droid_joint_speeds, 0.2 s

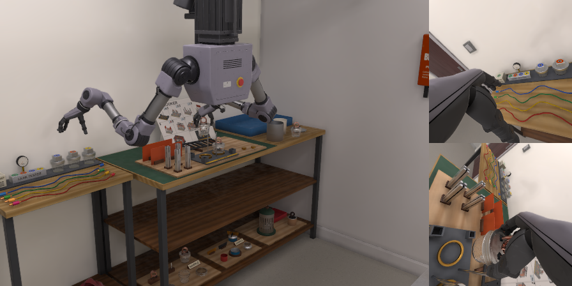R joints -6 36 117 43 -62 -45, 471 -377 234, 33 -25 -91, 61 79 0, 75, tips 14 6 124, 25 96 127, 5 95 125, -15 93 122, -37 90 109. L joints 22 19 100 0 -84 34, 578 428 327, 12 -3 -99, -83 -55 -9, 96, tips 15 12 123, 26 -105 124, 5 -106 125, -16 -106 122, -40 -102 103. Torso joints 769. Base. Camera -1442 1532 897, 66 -69 -28, -72 -69 0

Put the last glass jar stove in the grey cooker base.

[-0.05, -0.38, -0.45, -0.15, 0.29, -0.44, 0.37, 0.000, 0.000, 0.000, 0.000, 0.000, 0.000, 0.000, 0.000, 0.000, 0.000, 0.000, 0.000, 0.000, 0.000, 0.000, 0.00, 0.00, 0.00, 0.00, 0.00, 0.00, 0.00, 0.000, 0.000, 0.000, 0.000, 0.000, 0.000, 0.000, 0.000, 0.000, 0.000, 0.000, 0.000, 0.000, 0.000, 0.000, 0.000, 0.000, 0.000, 0.00]
